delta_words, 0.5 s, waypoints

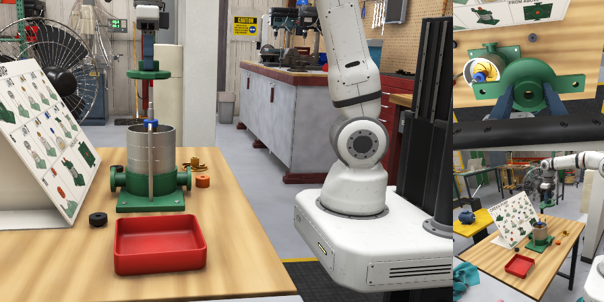R -174 52 978, 0 100 -1, -15 1 99, 46. Camera 319, 1 25 97, 100 -3 0

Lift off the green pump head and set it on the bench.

R left 16 down 80 away 80 tipaway 0 close 10
